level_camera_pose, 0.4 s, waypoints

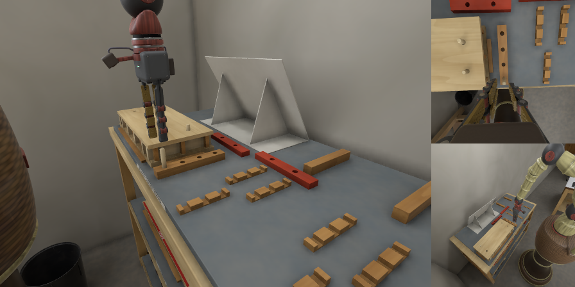R -140 184 529, 0 100 1, 51 1 -86, 28. Base. Camera 321, -1 38 92, 100 3 0
R465546382500600501551501414028 B500500500

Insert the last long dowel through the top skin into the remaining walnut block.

R465557381500600500551500414028
